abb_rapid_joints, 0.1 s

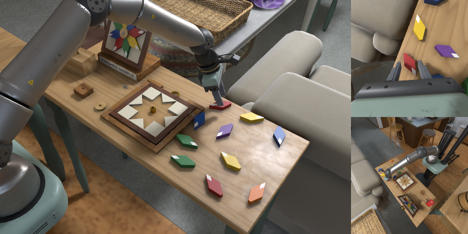R joints -9 61 -30 74 13 38 50, 703 -166 46, 16 -33 -93, -90 -44 0, 46. Torso joints 526. Base. Camera -35 -566 809, 54 44 -72, 63 -78 0
MoveAbsJ [-8.7,60.9,-30.1,74.2,12.5,37.8,50.2], vmax, fine, tool0;
g_MoveTo 45.6;
Set_torso [525.7];
Set_base [0.0,0.0,0.0];

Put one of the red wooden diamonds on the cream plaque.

MoveAbsJ [-8.3,62.5,-29.4,74.0,12.8,36.3,50.0], vmax, fine, tool0;
